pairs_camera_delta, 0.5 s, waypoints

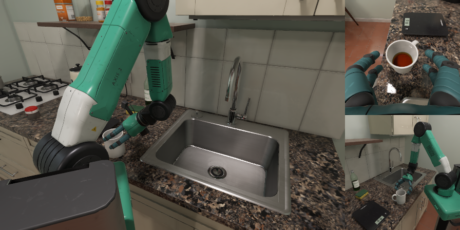R -212 77 757, -72 42 55, 37 -44 82, 98, tips 18 -57 147, 18 57 147, -18 57 147, -18 -57 147. Camera 1433, 0 -88 -47

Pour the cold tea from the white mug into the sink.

position x=-21 y=+29 z=+24 rotation rx=+0.0 ry=+0.1 rz=-0.1 grip=-12 thumb thumb_x=+0 thumb_y=+6 thumb_z=+0 index index_x=+0 index_y=-7 index_z=+0 middle middle_x=+0 middle_y=-7 middle_z=+0 ring ring_x=+0 ring_y=+7 ring_z=+0
